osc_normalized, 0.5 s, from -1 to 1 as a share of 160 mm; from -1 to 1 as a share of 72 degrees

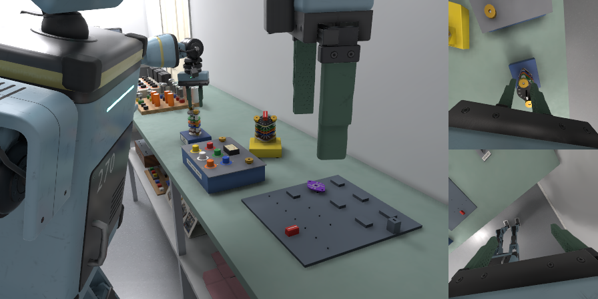R 397 -312 441, 0 0 -100, 0 -100 0, 110. L 176 766 171, 0 -1 -100, -100 7 -1, 30. Base. Camera 325 -639 547, -3 93 -37, 100 2 -4

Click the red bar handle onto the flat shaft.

[0.000, 0.000, 0.000, 0.000, 0.000, 0.000, -1.00, 0.357, -0.524, 0.042, -0.049, -0.033, 0.222, 0.45, 0.000, 0.000, 0.000]
